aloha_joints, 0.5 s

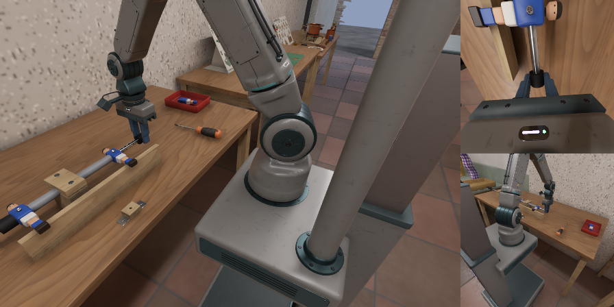R joints -19 26 -20 118 14 38 81, 496 19 72, 1 0 -100, 100 -1 1, 26. Torso joints 493. Base. Camera -30 470 490, 35 -73 -59, -89 -45 3
[-0.336, 0.457, -0.349, 2.062, 0.242, 0.655, 1.413, 0.24, 0.493, 0.000, 0.000, 0.000]

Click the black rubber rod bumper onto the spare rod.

[-0.472, 0.471, -0.339, 2.034, 0.241, 0.669, 1.564, 0.18, 0.493, 0.000, 0.000, 0.000]
